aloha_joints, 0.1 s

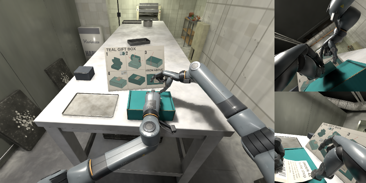R joints 53 38 -28 69 102 -56 -26, 721 -86 135, -1 59 -81, 67 61 43, 44, tips 16 5 123, 27 87 125, 6 44 75, -13 40 67. L joints 29 15 -55 96 -55 -60 84, 610 -65 131, 81 -9 -58, -58 1 -82, 0, tips 17 -39 123, 24 -52 124, 6 -51 124, -14 -43 56. Torso joints 715. Base. Head 3 38. Camera 137 4 542, 79 4 -62, 5 -100 0
[0.500, 0.264, -0.965, 1.680, -0.966, -1.046, 1.469, 0.00, 0.017, -0.039, 0.123, 0.024, -0.052, 0.124, 0.006, -0.051, 0.124, -0.014, -0.043, 0.056, 0.925, 0.656, -0.490, 1.201, 1.776, -0.972, -0.446, 0.46, 0.016, 0.005, 0.123, 0.027, 0.087, 0.125, 0.006, 0.044, 0.075, -0.013, 0.040, 0.067, 0.715, 0.000, 0.000, 0.000, 0.045, 0.663]

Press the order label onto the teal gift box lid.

[0.484, 0.268, -0.978, 1.667, -0.993, -1.041, 1.501, 0.00, 0.018, -0.047, 0.120, 0.024, -0.048, 0.123, 0.006, -0.048, 0.122, -0.013, -0.042, 0.057, 0.936, 0.632, -0.537, 1.211, 1.762, -0.920, -0.421, 0.46, 0.016, 0.006, 0.123, 0.027, 0.087, 0.125, 0.006, 0.044, 0.074, -0.013, 0.040, 0.066, 0.716, 0.000, 0.000, 0.000, 0.046, 0.663]
